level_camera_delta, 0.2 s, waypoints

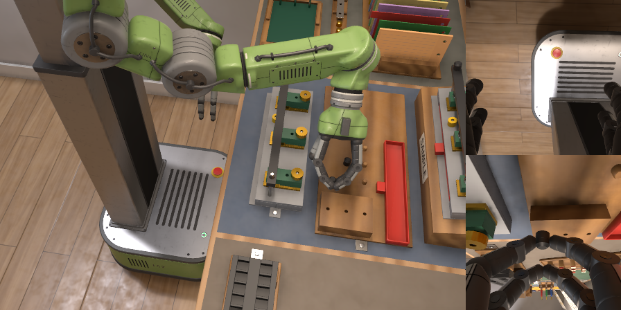R 195 790 472, -10 75 -65, 99 -1 -16, 11, tips 19 -14 146, 18 13 146, -18 5 146, -18 -6 146. L -74 1090 955, 0 100 0, -16 0 -99, 126, tips 18 74 147, 18 -74 147, -18 -74 147, -18 74 147. Base. Camera 1692, -1 83 56, 100 1 0

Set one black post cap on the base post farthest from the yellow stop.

R459463497500501501489t500513494i500482492m500483491r500516492 L500500500500500500500 B500500500
